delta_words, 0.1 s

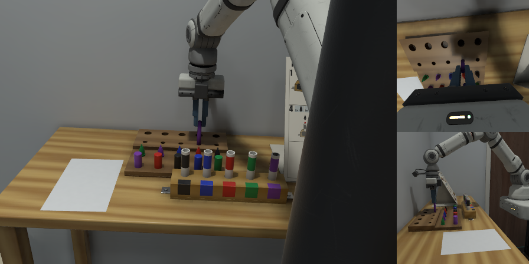R 19 372 852, 0 100 -1, 100 0 -2, 9. Base. Camera 463, 2 43 90, 100 -4 0

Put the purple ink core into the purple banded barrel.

R right 13 up 31 near 15 close 9
